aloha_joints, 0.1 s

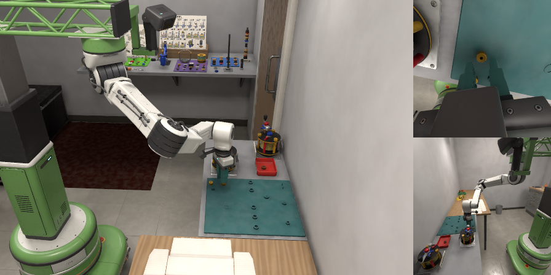R joints 49 79 -121 120 63 -70 48, 750 27 50, 0 0 -100, 51 -86 0, 24. Torso joints 491. Base. Camera 784 -1064 897, -8 86 -51, 100 10 1
[0.857, 1.374, -2.104, 2.087, 1.108, -1.223, 0.833, 0.26, 0.491, 0.000, 0.000, 0.000]

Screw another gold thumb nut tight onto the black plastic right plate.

[0.856, 1.365, -2.111, 2.077, 1.099, -1.219, 0.831, 0.26, 0.491, 0.000, 0.000, 0.000]
